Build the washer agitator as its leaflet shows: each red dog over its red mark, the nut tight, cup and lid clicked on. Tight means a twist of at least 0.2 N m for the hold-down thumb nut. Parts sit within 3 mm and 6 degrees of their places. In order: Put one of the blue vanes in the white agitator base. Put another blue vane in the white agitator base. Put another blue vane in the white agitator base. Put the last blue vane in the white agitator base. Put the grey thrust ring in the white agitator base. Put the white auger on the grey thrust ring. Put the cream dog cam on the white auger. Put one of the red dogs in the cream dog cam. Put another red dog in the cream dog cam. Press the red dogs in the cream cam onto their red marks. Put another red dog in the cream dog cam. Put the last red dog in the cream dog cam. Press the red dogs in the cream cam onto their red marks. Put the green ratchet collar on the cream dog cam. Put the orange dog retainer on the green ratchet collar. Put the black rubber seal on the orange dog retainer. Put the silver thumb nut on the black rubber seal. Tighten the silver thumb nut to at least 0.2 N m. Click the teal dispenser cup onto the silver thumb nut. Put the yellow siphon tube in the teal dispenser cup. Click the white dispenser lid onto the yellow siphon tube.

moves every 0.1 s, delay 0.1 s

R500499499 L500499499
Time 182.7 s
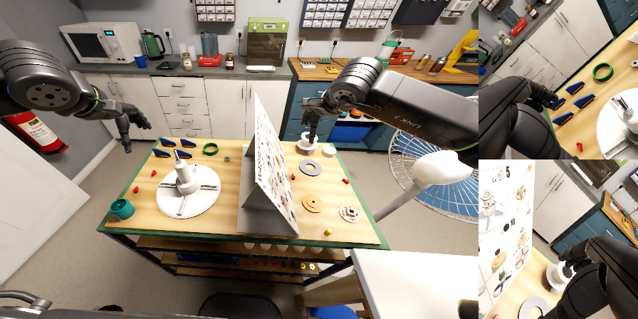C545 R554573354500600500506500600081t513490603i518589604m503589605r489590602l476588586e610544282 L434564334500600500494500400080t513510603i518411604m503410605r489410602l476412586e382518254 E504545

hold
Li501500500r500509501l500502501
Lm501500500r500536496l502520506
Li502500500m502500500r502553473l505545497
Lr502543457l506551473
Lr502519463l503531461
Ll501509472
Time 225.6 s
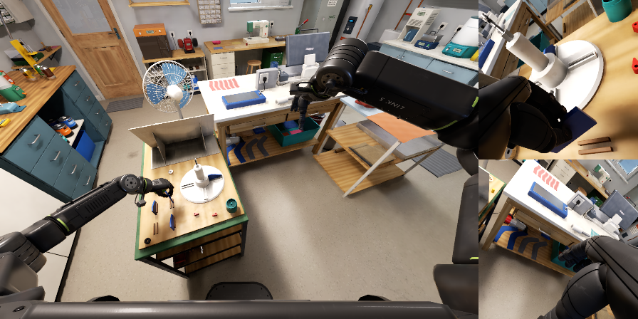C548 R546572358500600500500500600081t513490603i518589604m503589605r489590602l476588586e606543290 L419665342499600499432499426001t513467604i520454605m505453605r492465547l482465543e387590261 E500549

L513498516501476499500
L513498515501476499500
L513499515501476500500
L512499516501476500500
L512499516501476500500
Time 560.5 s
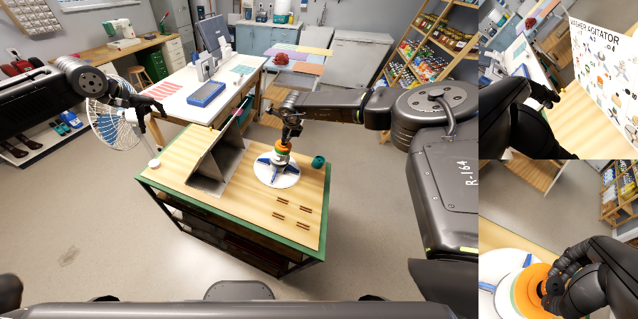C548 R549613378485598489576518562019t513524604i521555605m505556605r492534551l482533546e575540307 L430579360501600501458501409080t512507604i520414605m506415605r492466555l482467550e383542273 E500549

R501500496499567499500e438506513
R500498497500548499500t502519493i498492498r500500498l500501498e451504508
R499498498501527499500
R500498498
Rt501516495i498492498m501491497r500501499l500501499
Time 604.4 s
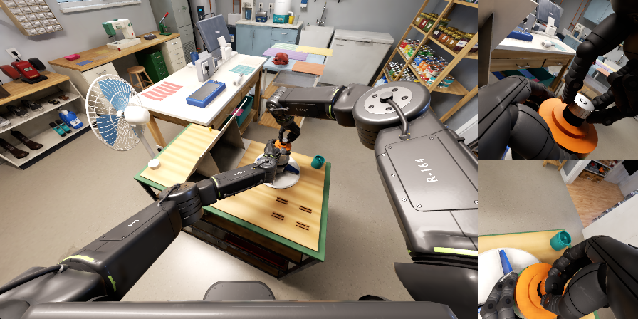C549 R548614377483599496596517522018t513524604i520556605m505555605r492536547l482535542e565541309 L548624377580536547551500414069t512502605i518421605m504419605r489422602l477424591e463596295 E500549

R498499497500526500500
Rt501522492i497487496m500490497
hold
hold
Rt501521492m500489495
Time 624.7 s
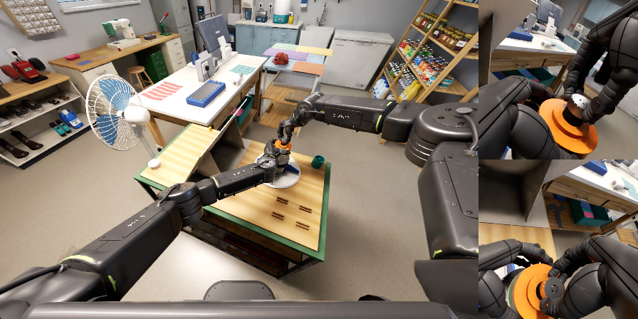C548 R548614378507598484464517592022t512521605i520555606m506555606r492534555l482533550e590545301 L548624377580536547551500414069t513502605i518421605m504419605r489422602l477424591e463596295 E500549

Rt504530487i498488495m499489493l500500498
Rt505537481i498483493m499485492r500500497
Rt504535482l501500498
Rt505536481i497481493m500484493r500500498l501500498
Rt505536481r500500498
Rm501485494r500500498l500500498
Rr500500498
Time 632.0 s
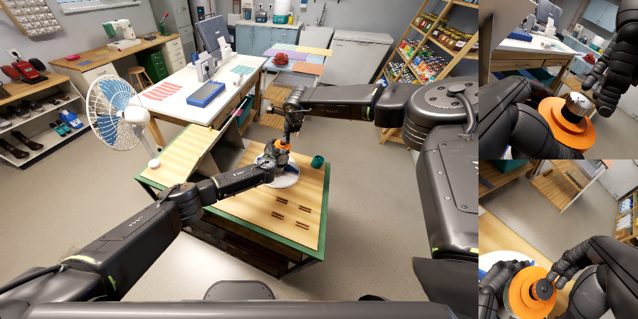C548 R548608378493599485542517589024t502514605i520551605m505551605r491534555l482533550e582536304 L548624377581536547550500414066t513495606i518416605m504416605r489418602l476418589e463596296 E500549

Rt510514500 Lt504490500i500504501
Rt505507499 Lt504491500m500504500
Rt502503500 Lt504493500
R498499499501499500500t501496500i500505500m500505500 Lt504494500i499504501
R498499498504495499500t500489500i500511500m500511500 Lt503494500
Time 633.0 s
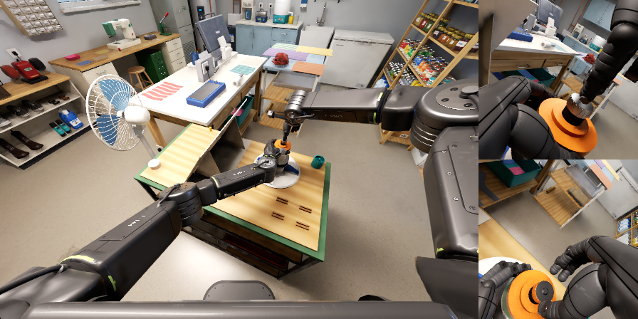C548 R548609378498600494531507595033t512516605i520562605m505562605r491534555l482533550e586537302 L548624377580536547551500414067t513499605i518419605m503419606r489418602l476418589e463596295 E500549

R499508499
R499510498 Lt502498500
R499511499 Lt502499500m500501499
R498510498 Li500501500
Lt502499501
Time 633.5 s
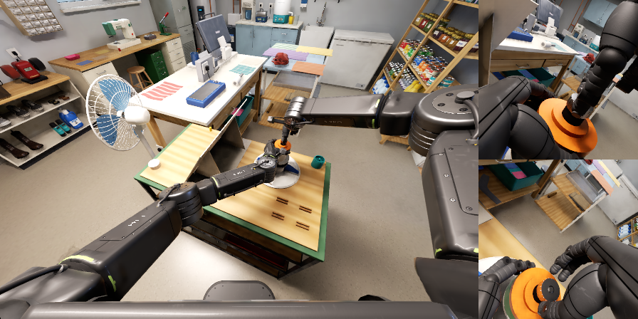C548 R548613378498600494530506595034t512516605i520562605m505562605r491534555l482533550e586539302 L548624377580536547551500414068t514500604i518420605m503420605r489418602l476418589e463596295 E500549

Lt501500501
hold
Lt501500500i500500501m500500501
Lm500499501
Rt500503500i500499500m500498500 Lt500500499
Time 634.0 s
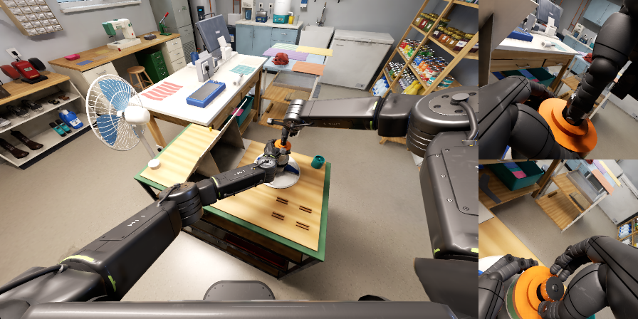C548 R548614378498600495530506595034t512516605i520562605m505562605r491534555l482533550e586539303 L548624377580536547551500414069t514501605i518419606m503419605r489418602l476418589e463596295 E500549

Rt500506500i500493500m500493500 Li500500499
Rt500506500i500489500m500489500 Lt499501500
Rt500505500i500495500m500495500
Rt501500500i500495500m500498500 Lt499501500
Rt501513496i499495498m500494497
Rt503528490i498488496m500487494r500500498l500500498
Rt505538480i497482492m499481490
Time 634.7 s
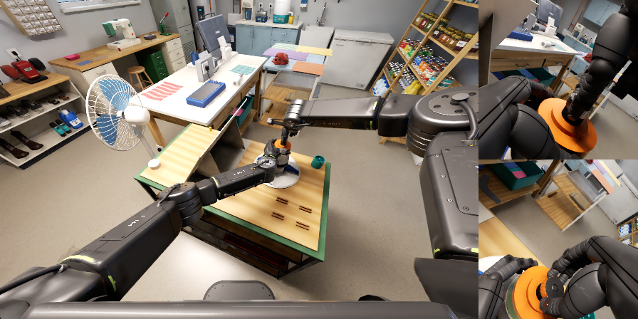C548 R548614378498600495530506595018t512523604i520554605m505554605r491534555l482533549e586539302 L548624377580536547551500414071t513503604i518419605m503419606r489418602l476418589e463596295 E500549

Rt505536482r500500498l501500498
Rt505536482i496482493m500481491r500500498l501501498
Rt505534483r500500498
Rt505532484i497484494m500483492r500500498l500500498
Rt504530487i498485495m496485494r500500498l500500498
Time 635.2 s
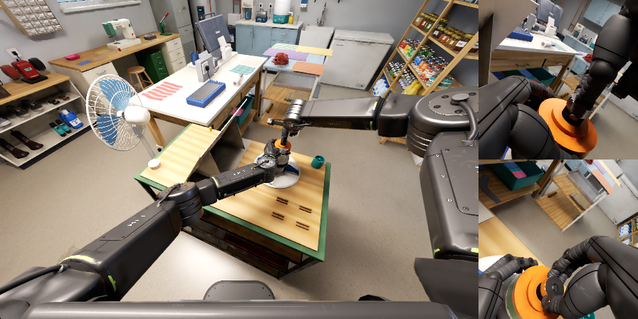C548 R548614378498600495530506595018t513523604i520553605m508554605r491534552l482534547e586539303 L548624377580536547551500414071t513503604i518419605m503419606r489418602l476418589e463596295 E500549

Rt503527490i498488496m497487495r500500498
Rt503524491i497489496m500488495r500501498l500500498
R500499499500503500500t503521493i498490497m501489496r500501498l500501498
R500499499500510500500t503520493i498491497m500490496r500501498
R499499499500517500500t503520493
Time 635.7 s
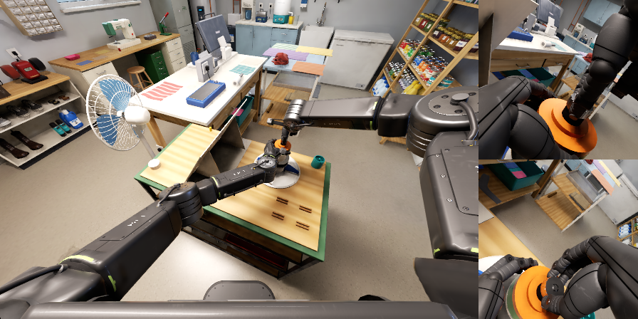C548 R548614378498600495531506595018t512523604i521553605m505554605r492535548l482534544e586539303 L548624377580536547551500414071t513503604i518419605m503419606r489418602l476418589e463596295 E500549

R499499499500522500500r500501499l500501499
R500499499500522500500t504522493i498490497m500489496
Rt506523492m500488495
Rt508524492
Rt509523492
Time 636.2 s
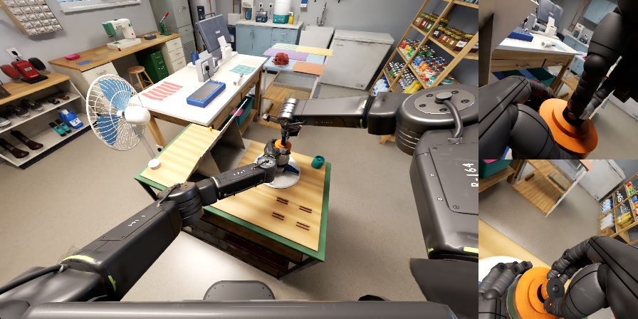C549 R548614378497600495553506584018t508523604i520552605m505555606r492536547l482535542e582540305 L548624377581536547551500414071t513503604i518419605m503419606r489418602l476418589e464596295 E500549

Rt509523492i498492497
hold
R500499498500501500500
R501499498500506500500
R501499498500511500500
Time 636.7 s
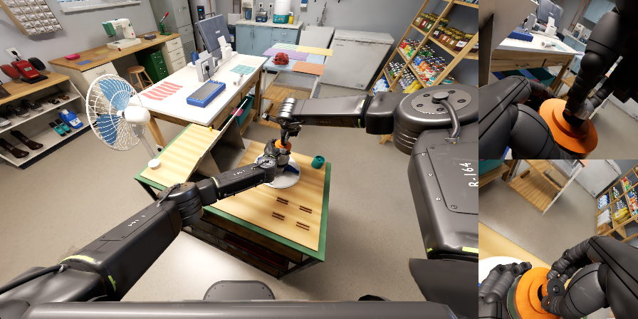C549 R548614378497600495556506583018t512523604i520552605m505555606r492536547l482535542e581540305 L548624377580536547551500414071t513503604i518419605m503419606r489418602l476418589e463596295 E500549

R501499498500511500500
hold
hold
hold
hold
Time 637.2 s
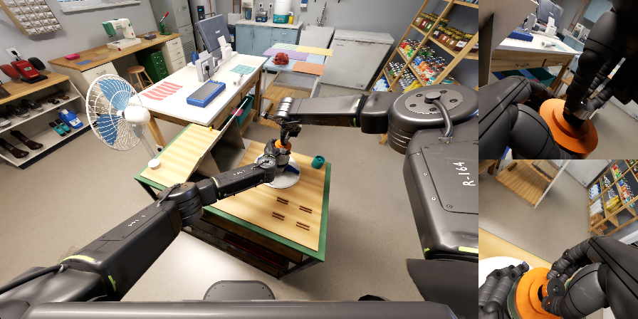C549 R548614378496600496563506577018t511523604i520552605m505555606r492536547l482535542e580540305 L548624377581536547551500414071t513503604i518419605m503419606r489418602l476418589e464596295 E500549

R501499497500506499500t507523492m499486494
R501499497500511499500
R501499498500511500500
R500499498
hold
hold
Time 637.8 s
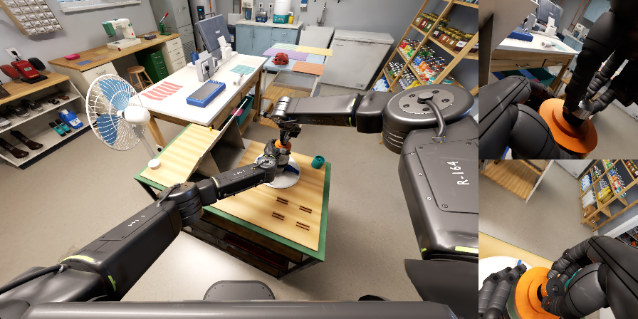C549 R548614378496600496571505571018t511523604i521552605m505555605r492536547l482535542e578541306 L548624377580536547551500414071t513503604i518419605m503419606r489418602l476418589e464596295 E500549

hold
hold
hold
hold
Rt508524491i498491497
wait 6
R500499498t507518495i498493498m500490496 Lt500498500i500502500m500502499r501502500l500501501
R501499498499497500500t502506499i499498500m500496499 Lt500494501i500504501m500501500
R501500498497481501500t500499500i500501500m500501500 Lt500498500i500501500m500501500r500502500
R502500498495463502500t500499500i500501500
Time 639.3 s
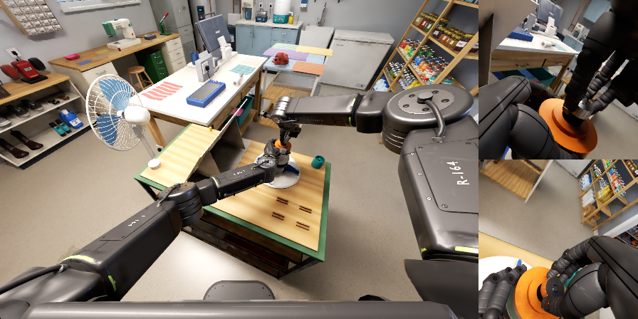C549 R549614378496600495567506574020t511522605i521553605m505555606r492536547l482535542e579540306 L548624377581536547551500414068t513501605i518420605m503420605r490420602l477420590e463596295 E500549

R502500498494449503500t500499500i500502500m500502500 Lt499500500
R501500499493442503500t499498500i500502500m500503500
R499499500493439503500t500496500i500505500m500505500r500499501l500499501 Li500501501
R498498501493441502500i499506500m500505500r500499504
R498498501496457501500t501497500r500499503l501498504 Li500502501m500501500
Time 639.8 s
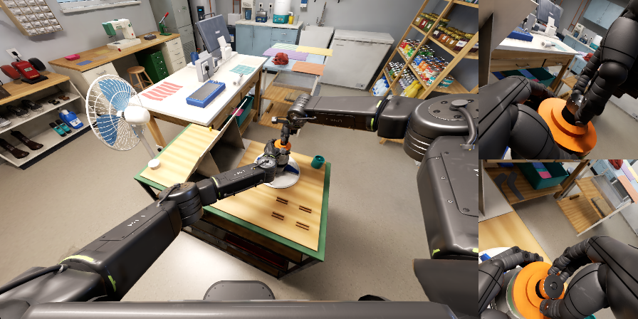C548 R549614378502598482498518598030t512517605i521560606m505561606r492535549l481534543e588543302 L547624377580536547551500414069t512501605i517420605m503420605r489420602l476420590e463596295 E500549

Rr500499506 Lt500499500i500501500r500502500
R499499499500490501500r500499504l500500504 Lt500494501i500503500m500502500r500505500l500504502
Rr500499504l500500503 Lt501489501i500505501m500503500
Ri500499500r500500502l500500503 Lt500488501i500506501
Lt500490501m500504500
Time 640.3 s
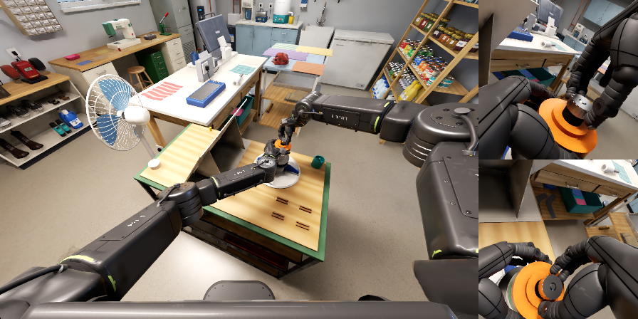C548 R549614378505598481477519595033t512516605i520562606m505562606r492534555l482533549e590546301 L548624377580536547551500414066t512499605i518421606m503420605r489423602l476423591e463596295 E500549

hold
Lt500490500i500506500
R498499498 Lt500488500i500507500m500505500
R497499498500499499500 Lt501487500
Lt500489501i500506501m500504500
R498499498 Lt500493501i500504501m500502500r501502500
R499499498500500500500 Lt500496500i500503500
Lt500495500i500504500m500503500
Lt500491500i500506501m500504500
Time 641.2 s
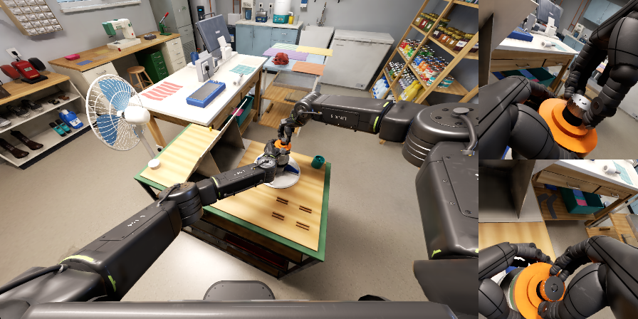C549 R548614378505598481476519595033t512516605i520562606m505562606r492534555l482533550e590545301 L548624377580536547551500414066t512499605i518421605m503420605r490423602l476424591e463596295 E500549

Rt500504500i500496500m500496500 Lt500493501i500504501m500503500
Rt500509500i500494500m500491500 Lt500496500i500502500m500501500r500501500
Rt500511500i500494500m500494500 Lt500497500
Rt500505500i500494500m500494500 Lm500502500
Rt501505498i499496499m500496498 Lt501497500m500501500
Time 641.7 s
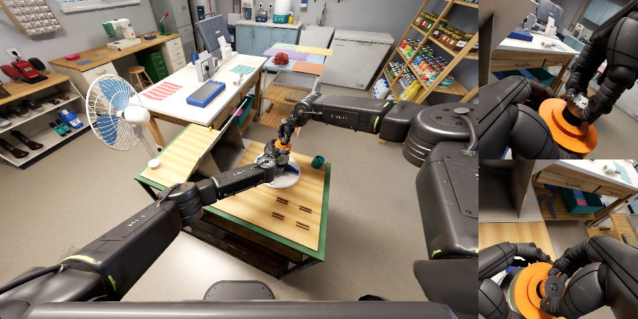C549 R548614378505598481476519595021t512522605i520556606m505555606r492534555l482533550e590545301 L548624377580536547551500414067t512500604i518421605m503420605r489423602l476424591e463596295 E500549

Rt502518494i498490497m500490496r500500498l500500499 Lt501498500i500501500
Rt503528488i498486495m499486493l501500498 Lt500499500
Rt504531486i498484494m499485493r500500497 Lr500501500
Rt504532486i497483494m499484493l501500498 Lt500500501
Rr500500498l500500498 Li500500501
Rr500500498l500500498
R499498499500505500500t504531486i498484494m500485493r500500498l500500498 Lt500497500i500502500
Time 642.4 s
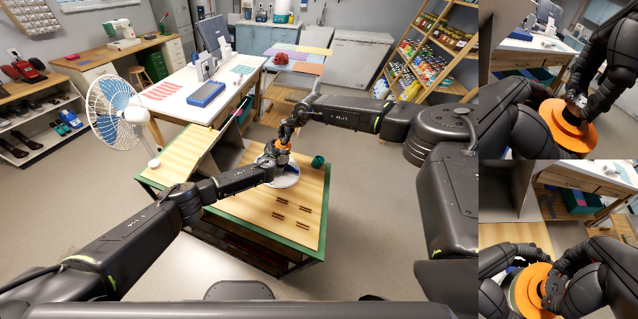C549 R548614378505598482476519595018t512524604i519555605m504554605r492534552l482533547e590546301 L548624377580536547551500414069t512501605i518420605m503420605r489423602l476424591e463596295 E500549

R500498498500515500500t504530487i498485495m500486494r500500498e493492503 Lt500491500i500504500m500502500
R500499498500523500500t504528488m500487494r500500498l500501498 Lt501484500i500508500m500505500r500502500
R500499498500528499500i498486495r500501498 Lt501482500i500509501m500506500r500503500
R501499498500525499500t506527489 Lt501488500i500507501m500504500
R501498498500517499500t508526490i498487496r500501499l500501499 Lt500493501i500504501m500503500
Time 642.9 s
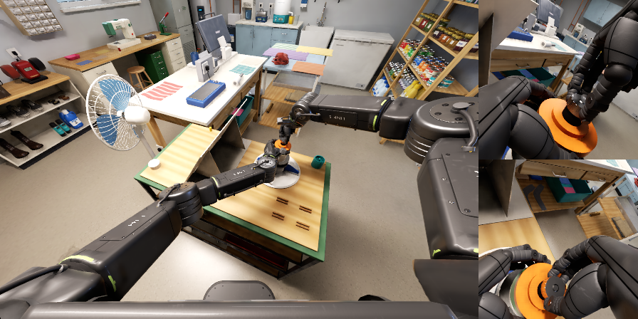C549 R549614378500598481499519598018t508524604i520554605m504554605r492534549l482534544e588542302 L548624377580536547551500414065t512498605i518421605m503420605r489423602l476424591e463596295 E500549

Rm501487495 Lt500496500i500503500m500502500
Lt500497500i500502500r501501500
Rt510525490i497487495m500488495r499501499 Lt501498500
Rt510524491 Lm500501500
R499499498500501500500t510523492m500489496 Lt500499500i500501500
R499499498500505500500i497487496r500501499
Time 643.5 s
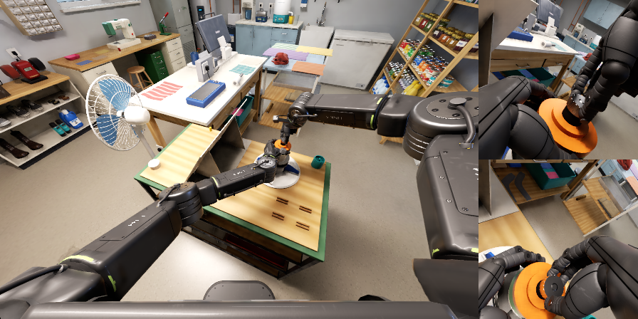C549 R549614378499598481510519598017t509524604i521554605m504553605r491535547l482535543e587541302 L548624377580536547551500414067t512500604i518420605m503420605r490423602l476424591e463596295 E500549

R499499498500509500500t510524491 Lt500499500
R499499498500509500500 Lt500499500i500500501r500501500
hold
Rt511523491m499489495 Lm501500500
hold
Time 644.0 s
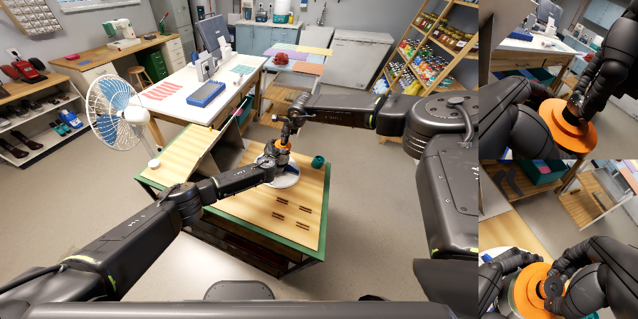C549 R549614378497598482518519597017t509524604i521554605m506554605r491536547l482535543e586541303 L548624377580536547551500414068t512501604i518420606m503420605r489423602l476424591e463596295 E500549

Lm500501500
Rt512524491 Lt501497501i500502500
R498499498499503500500 Lm500502500
R498499498499508500500t513524490i497486495 Lt501496501i500502500
R498499498500509500500 Lt500493500i500504500m500503500
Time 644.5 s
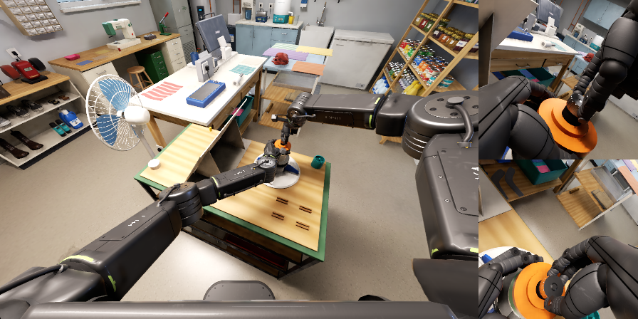C549 R549614378496598481519519596017t509524604i521555605m505553605r491536547l482535543e585541303 L547624377580536547551500414067t513500605i518420606m503420605r489423602l476424591e463596295 E500549

R499498498500507499500 Lt500490500i500505500m500504500r500502501
Rt514525490 Li500505500r500503501
Lt500493500i500504500m500503500r500502500
Rt515526489i496485494m500488495 Lt500496500i500503500m500502500r501501500
Lt500497500i500502500
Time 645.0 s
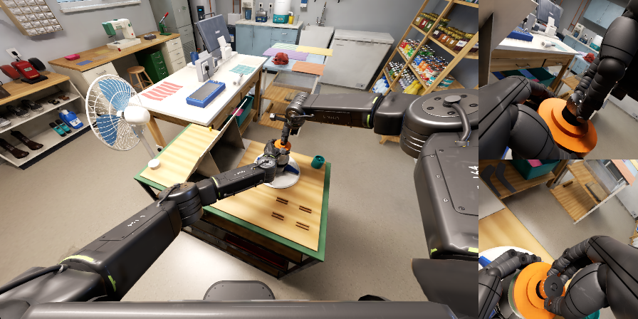C549 R549614378495598482526519595017t509524604i521555605m505553605r491536547l482535543e585541303 L547624377580536547551500414066t512499604i518421605m503420605r489423602l476424591e463596295 E500549

R498499498500502500500 Lt500498500i500501500m500501500
R498499498500506500500 Lt500499500
R498499498500510500500t515528488 Lr500501500
R498498498500509500500t515529487i498484494 Li500501501r500501500
Rt516529487 Lt501499501r500501500
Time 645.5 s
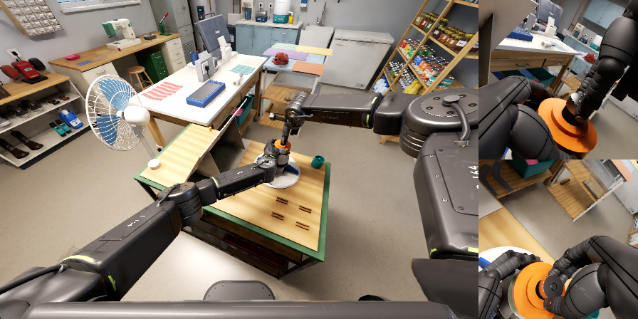C549 R549614378494598482531519593018t509524604i520555605m506553605r491536547l482535543e584541303 L547624377580536547551500414067t512500604i518420605m503420605r489423602l476424591e463596295 E500549

Lr501500500
Ri497484494 Li500501500
Lt500497500
Rt516528488 Lt500492500i500504500m500503500r500501500
R497499499499504500500 Lt500490500i500505500m500504500
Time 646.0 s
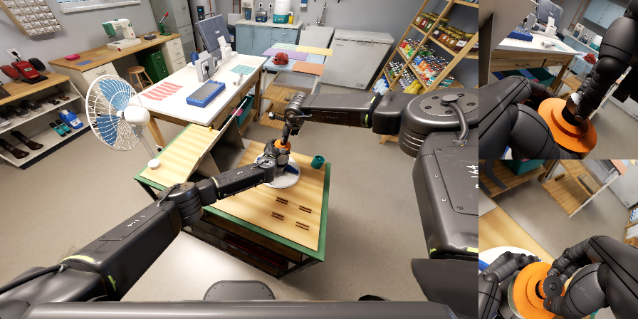C549 R549614378493598482534519592017t510524604i521555605m506553605r491536547l482535543e584541304 L547624377580536547551500414067t513500605i518420605m503420605r490422602l476424591e463596295 E500549

R498499499499509500500 Lt500493501m500503501
R498499498500510500500t515527488 Lt500495500m500503500l500501500
R498499498500508499500 Lt500496500i500503500
Lt500497501i500502501m500502500
Lt500497500
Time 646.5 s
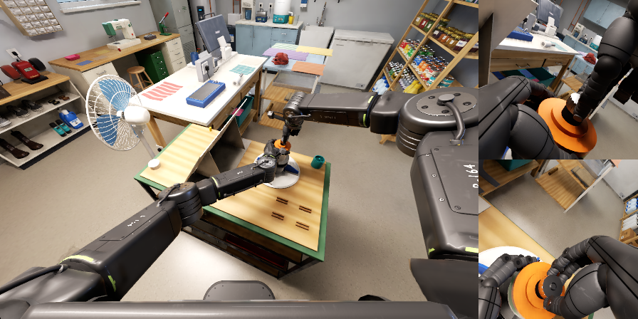C548 R549614378492598483541519589017t510524604i522554605m506553605r491536547l482535543e583540304 L547624377580536547551500414066t512500604i518421605m503421605r490422602l477425591e463596295 E500549

Lt500498500i500501500
Lr500501500
Rt507521492i497488496m499491496 Li500501500
Rt502507498i499496499m499497499 Lt500499500m500501500r500501500
Rt500499500i500501500m500501500 Lt500501500i500500501m500499500r500499500
Rt500499500i500501500 Li500498500m500498500r500498500
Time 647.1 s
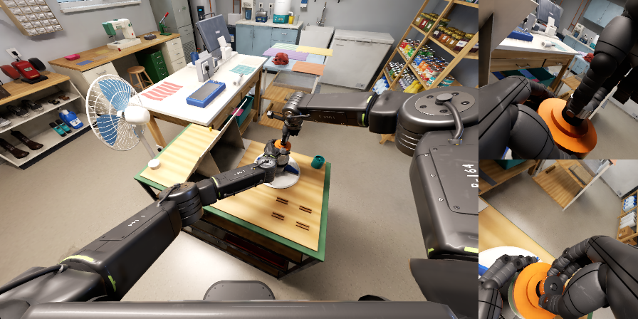C549 R549614378492598483542519589020t514522604i522555605m505554605r491536547l482535543e583540304 L548624377580536547551500414068t512501604i518420605m503420605r490422602l476425591e463596295 E500549

Rt501499500i500502500m501502500 Lt500502500i500498500m500497500r500497500
Rt501498500i500502500m500502500 Lt500503500i500497500m500497500r500497500l500499500
R499499499t500494500i500505500m500505500r500499501l500500501 Lt500507500i500494500m500494500r500493500l500492497
Rt499490500i500512500m500511500l500499503 Lt500508499i500493499m500493500r500490500l500489495
Rt498487500i499515500m500515500r500498505l500499502
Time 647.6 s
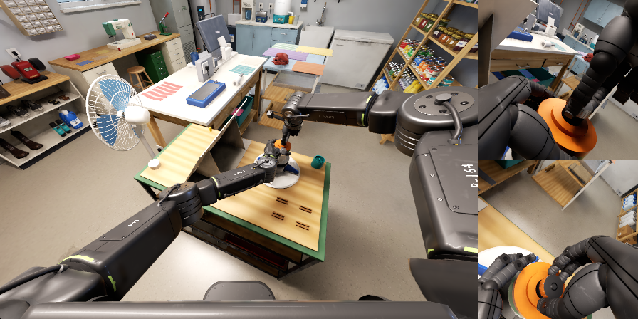C548 R549614378492598482543519588039t514514605i522565605m506564605r492535548l482534545e582540304 L548624377580536547551500414080t512510603i518412605m503412605r489412602l476416588e463596295 E500549

Rt499485500i498517500m500516500r500499504l501498504 Ll500494497
Rt499488500i498511500m499512500l500500503
Ri499505500r500500502 Lt501500500
Rl500500501
Rr500500502l500500501
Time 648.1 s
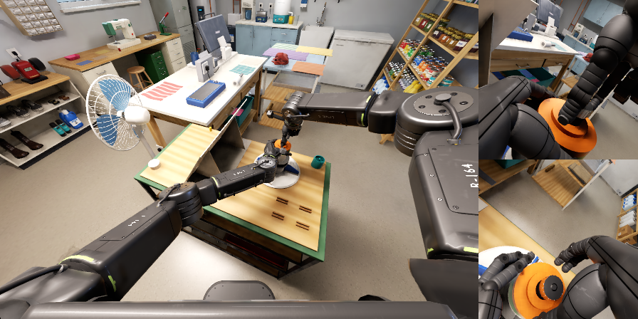C548 R549614378492598482543519588067t513499605i520579605m505579605r492534553l481534549e582540304 L548624377580536547551500414080t513511603i518412605m503411605r489410602l476412585e463596295 E500549

hold
Rr500500502
Rl501500501
Rl501499501
Rr500500501
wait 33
R499498498 L498499498
R499494498 L492498494
R500490498 L485498490
R505488499501500500500 L474497484e468514495
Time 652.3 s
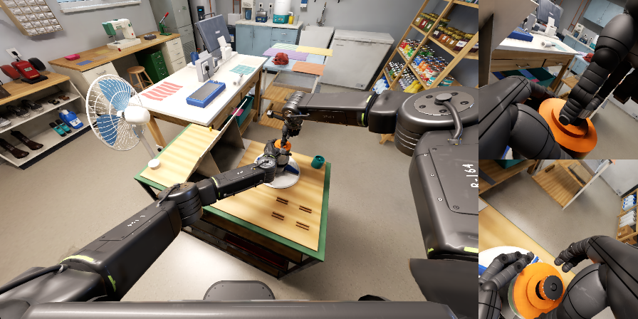C549 R549613378492598483543519588067t513499605i520579605m505579605r492534555l482533550e582540304 L546624376580536547551500414080t513511603i518412605m503411605r489410602l476412585e460597295 E500549

R514492500 L466496480e459518492
R528504502503499499500 L461495476e453517490
R541517503504499498500 L459495475e451513490
R550527504505499497500 L458495474e452512487
R553533504506499497500e522525491 L460492474500501500500e456513483
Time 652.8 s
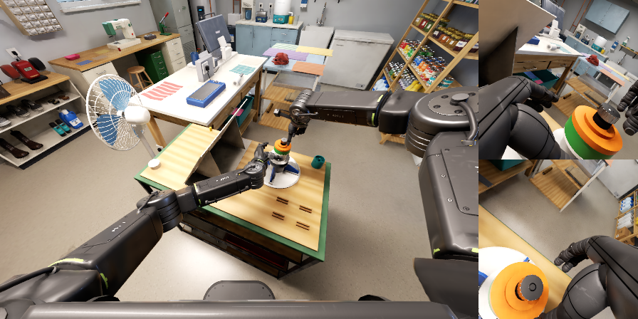C548 R559614379493599485542516589067t513499605i520579605m505579605r492534555l482533550e589541302 L533623369580536547551500414080t513511603i518412605m503411605r489410602l476412585e442603292 E500549

R555535504506499497500e521527490 L469476473498501503500
R556535504506499497500e519529490 L480456472496502507500e478498497
R556535504506499497500e515527492 L489442471495503510500e480477515
R556536504506499497500 L494436470494503511500e486468522
R555536504506499498500 L496434469494504512500e491462527
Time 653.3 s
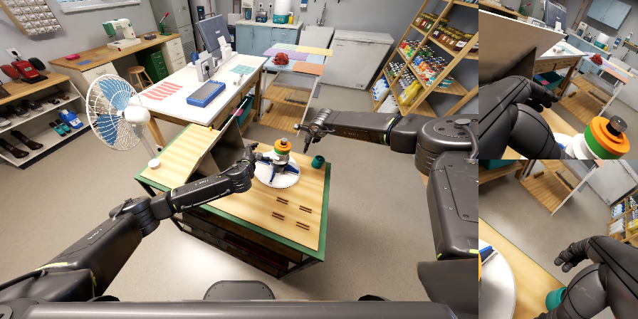C548 R581629382497600493541508591067t513499605i520579605m505579605r492534556l482533550e597552298 L523609358578544545550500413080t513511603i518412605m503411605r489410602l476412585e431599292 E500549

R553536504506499498500 L494435470494504512500e496460526
R544535503505499498500 L488441474494504512500e486437532
R533533501504499498500 L477451480494504512500e472414531
R519523500 L459468491494503513500e457406520
R508513499 L443482501493503513500e447417502
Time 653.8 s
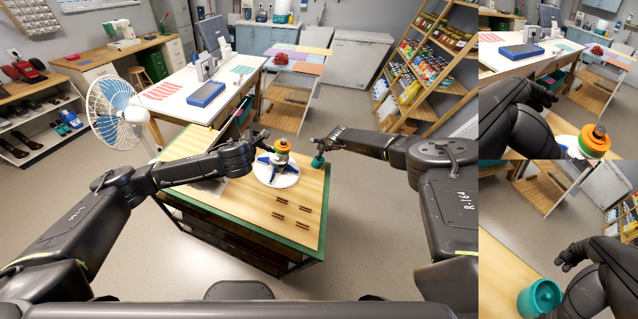C548 R599643384499600498540502592067t513499605i520579605m505579605r492534556l482533550e596562297 L518587348572559537545501411080t513511603i518412605m503411605r490410602l476412585e422574303 E500549

L433491507493502513500e442440486
L429494510493502512500e444459476
R499499498 L429496511493502512500e448471471
L433497510494502512500
L452498507496502509500
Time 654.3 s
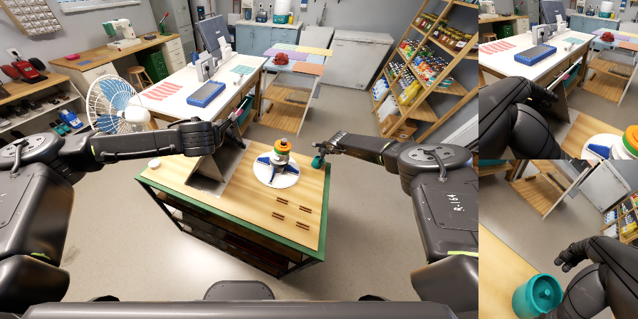C548 R601645384500600500540500592067t513499605i520579605m505579605r492534556l482533550e597563297 L490584351560575528542500409080t513511603i518412605m503411605r490410602l476412585e401556295 E500549

L473498503
hold
hold
hold
hold
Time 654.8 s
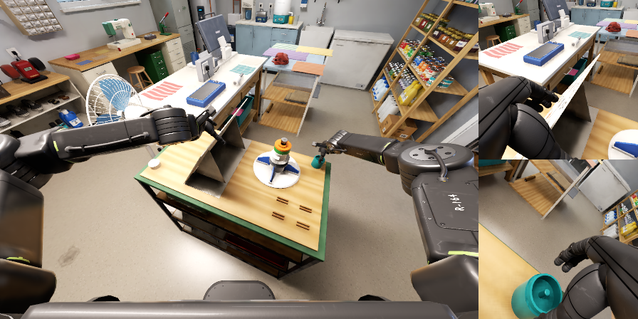C548 R601645384500600500540500592067t513499605i520579605m505579605r492534556l482533550e597563297 L483584352557578526541500409080t513511603i518412605m503411605r490410602l476412585e397554292 E500549

hold
hold
L500500499
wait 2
R501501499
R502505499501500500500
R502511499
R502517498
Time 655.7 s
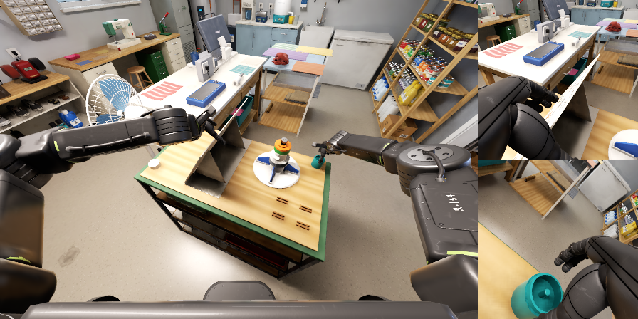C548 R602647384500600500540500592067t513499605i520579605m505579605r492534556l482533550e596565297 L483584352557578526541500409080t513511603i518412605m503411605r490410602l476412585e397555292 E500549

R501520498
R500521498
R499515499
hold
R499502498
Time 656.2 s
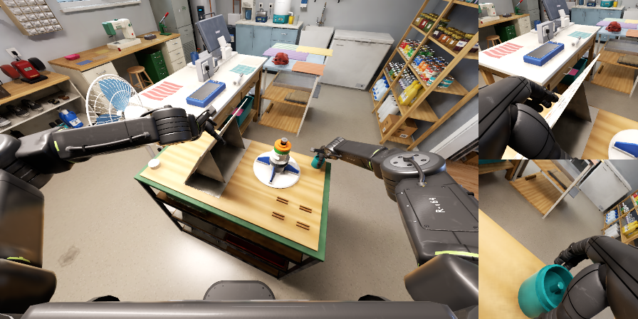C548 R602654384500600500540500592067t513499605i520579605m505579605r492534556l482533550e592571298 L483584352557578526541500409080t513511603i518412605m503411605r490410602l476412585e397555292 E500549

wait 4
R500498498
hold
hold
hold
Rt500502500i500498500m500497500
Rt500507500i500492500m500492500
Rt500511500i500489500m500488500
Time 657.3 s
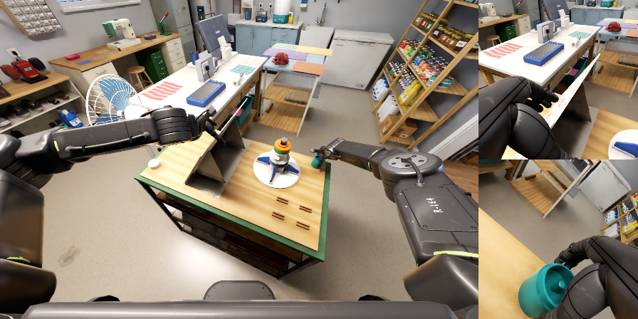C548 R602654384500600500540500592061t513502605i520576605m505575605r492534556l482533550e592571298 L483584352557578526541500409080t513511603i518412605m503411605r490410602l476412585e397555292 E500549

Rt500511500i500489500m500488500
Rt500510500i500494500m500495500
Rt500505500i500498500m500498499
Rt501518498i499493499m500492498r500500498l500500498
Rt502530494i499486498m500486496
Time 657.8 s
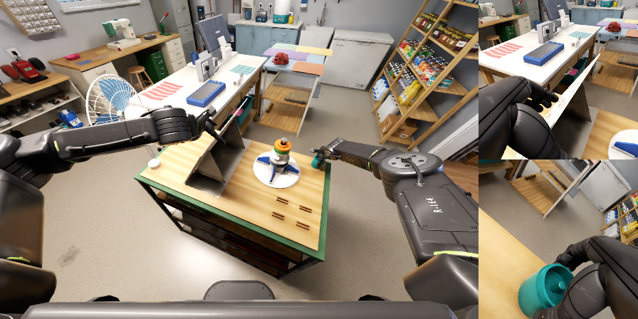C548 R602654384500600500540500592048t513508605i520568605m505569605r492534554l482533549e592571298 L483584352557578526541500409080t513511603i518412605m503411605r490410602l476412585e397555292 E500549

Rt502533492i498484497m500484495r500500497l501500498
Rt502534492i498482497m500481495l501500498
Rt502533491r500500498
Rr500500498l500500498
Rt502534491r500500498l500500498
hold
Rr500500498l500501498
R498491497500499500500
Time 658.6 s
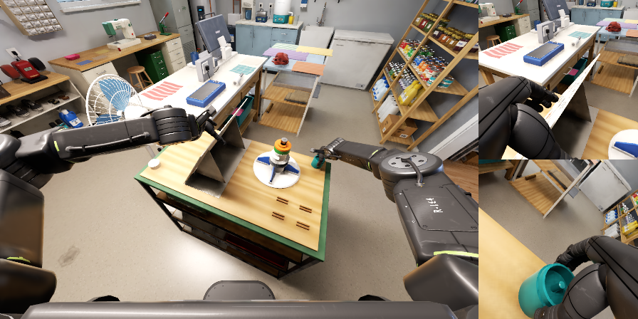C548 R602654384500600500540500592046t513509605i520568605m505568605r492534550l482533545e592571298 L483584352557578526541500409080t513511603i518412605m503411605r490410602l476412585e397555292 E500549

R495478497500498500500
R489461497500497500500r500501499l500501499
R484447496500495500500
R478438495500493500500
R476433495500492500500r500501499
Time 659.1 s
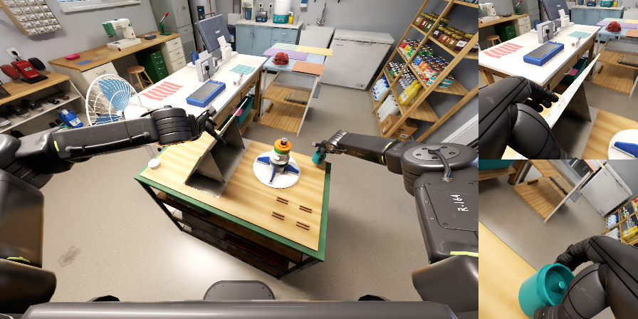C548 R598640384500600501535499594046t513509605i520568605m505568605r492535548l482535543e599559295 L483584352557578526541500409080t513511603i518412605m503411605r490410602l476412585e397555292 E500549

R474431495500492500500
R474431495500492500500e511463491
R474431495499492500500e507464492
R474431495499492500500e505466491
R469438494499492500500e501471495
